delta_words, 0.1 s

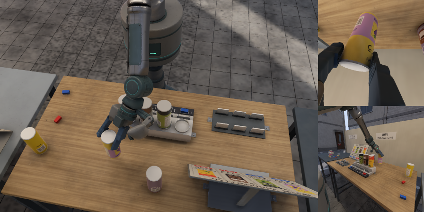R -174 845 427, -41 77 -49, 78 1 -63, 61. Base. Camera 1017, -1 81 58, 100 1 0

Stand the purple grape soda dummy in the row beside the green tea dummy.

R right 31 up 15 near 9 ccw 10 tipleft 1 close 5 B500500500
